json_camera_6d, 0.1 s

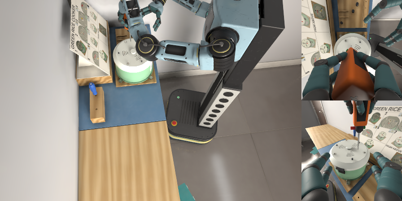R -23 -437 1250, -52 85 0, -83 -51 22, 100, tips 19 -58 131, 19 59 131, -19 58 131, -19 -58 131. L -110 -400 1126, -1 42 91, 99 -10 6, 18, tips 19 18 129, 19 -17 129, -19 -16 129, -19 18 130. Base. Camera 1971, 2 -43 -90
{"right": {"position": [-0.023, -0.437, 1.250], "rotation": [-0.189, -0.117, -0.975, -0.833, -0.506, 0.223], "gripper": 0.100, "thumb": [0.019, -0.058, 0.131], "index": [0.019, 0.059, 0.131], "middle": [-0.019, 0.058, 0.131], "ring": [-0.019, -0.058, 0.131]}, "left": {"position": [-0.110, -0.400, 1.126], "rotation": [-0.118, -0.901, 0.417, 0.993, -0.101, 0.063], "gripper": 0.018, "thumb": [0.019, 0.018, 0.129], "index": [0.019, -0.017, 0.129], "middle": [-0.019, -0.016, 0.129], "ring": [-0.019, 0.018, 0.130]}, "base": [0.000, 0.000, 0.000]}

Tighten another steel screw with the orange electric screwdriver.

{"right": {"position": [-0.021, -0.436, 1.249], "rotation": [-0.189, -0.115, -0.975, -0.833, -0.508, 0.221], "gripper": 0.100, "thumb": [0.019, -0.058, 0.131], "index": [0.019, 0.058, 0.131], "middle": [-0.019, 0.058, 0.131], "ring": [-0.019, -0.059, 0.131]}, "left": {"position": [-0.045, -0.366, 1.113], "rotation": [-0.113, -0.897, 0.428, 0.994, -0.102, 0.049], "gripper": 0.003, "thumb": [0.018, -0.016, 0.106], "index": [0.019, 0.032, 0.084], "middle": [-0.016, 0.031, 0.085], "ring": [-0.019, -0.032, 0.084]}, "base": [-0.001, 0.000, 0.000]}
